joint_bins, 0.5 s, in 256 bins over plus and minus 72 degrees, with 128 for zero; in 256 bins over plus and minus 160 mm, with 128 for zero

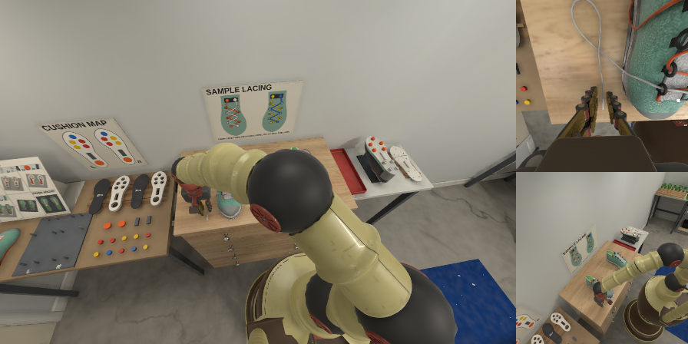R joints -42 -6 58 80 0 47 42, 414 351 983, 0 0 -100, 0 -100 0, 18. Torso joints 252. Camera 44 191 1732, 57 -10 -82, -16 -99 1

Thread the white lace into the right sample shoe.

128 130 130 128 128 125 133 35 128
